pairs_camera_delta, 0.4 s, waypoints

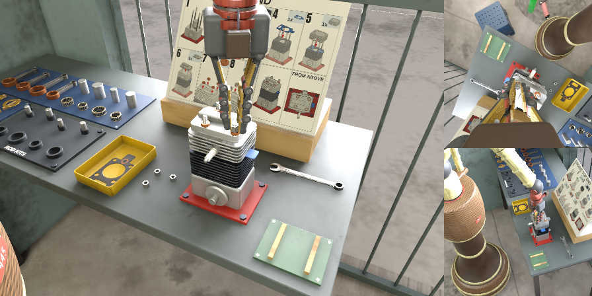R 22 -51 576, 1 79 62, -100 5 -4, 11. Camera 542, -1 -78 -62

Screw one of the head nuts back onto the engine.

position x=+1 y=+0 z=+0 rotation rx=+0.4 ry=+25.5 rz=+20.1 grip=+15
